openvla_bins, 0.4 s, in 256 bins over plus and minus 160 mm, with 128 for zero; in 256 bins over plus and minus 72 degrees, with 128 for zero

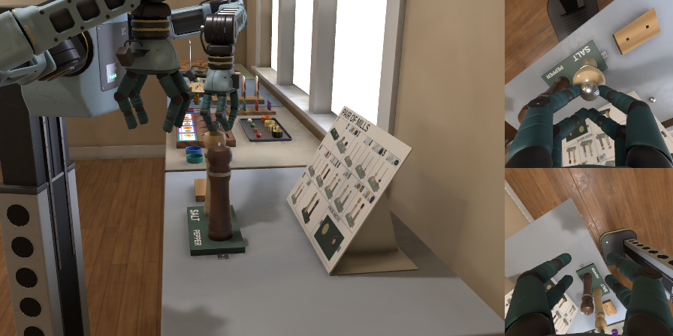R -162 -80 892, -1 95 31, -95 -11 30, 48, tips 18 -32 131, 19 33 131, -19 32 131, -19 -32 131. L -74 -102 1265, -1 95 31, 42 -28 86, 19, tips 19 18 130, 19 -16 130, -19 -7 128, -19 5 127. Base. Camera 542, 1 -95 -31

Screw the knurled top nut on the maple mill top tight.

128 128 128 128 128 128 110 128 128 128 128 128 128 128 128 128 128 128 128 122 129 123 127 178 144 7 128 128 128 128 128 128 128 128 128 128 128 128 128 128 128
